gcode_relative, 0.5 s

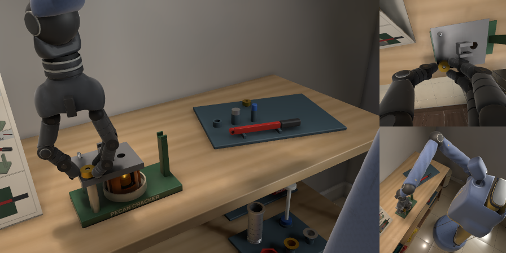R 507 393 124, 0 0 -100, -18 -98 0, 21, tips 0 -23 176, 15 22 178, -15 20 178. Camera -75 464 481, 79 -40 -46, -47 -88 -4

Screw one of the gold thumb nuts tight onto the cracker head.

G91 G1 X2.4 Y-0.6 Z-0.7 A0.0 B0.2 C-40.4 S0.3
M100 (thumb) 0.0 18.5 -8.2
M100 (index) 0.0 -14.2 -6.2
M100 (middle) 0.0 -14.8 -6.1
